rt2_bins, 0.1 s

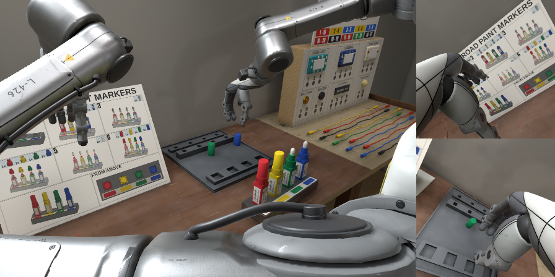R 646 -215 185, -1 0 -100, 99 -12 -1, 35, tips 14 25 134, 26 76 136, 7 76 135, -11 44 71. L 635 228 274, 0 0 -100, -100 0 0, 104, tips 9 10 133, 25 -112 135, 7 -113 135, -11 -113 131. Base. Camera 41 371 530, 70 -56 -44, -61 -79 3

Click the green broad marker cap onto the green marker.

0 145 126 120 128 129 126 169 128 128 128 128 128 128 128 128 128 128 128 128 128 128 128 128 128 128 0 128 128 128 128 128 128 128 128 128 128 128 128 128 128 128
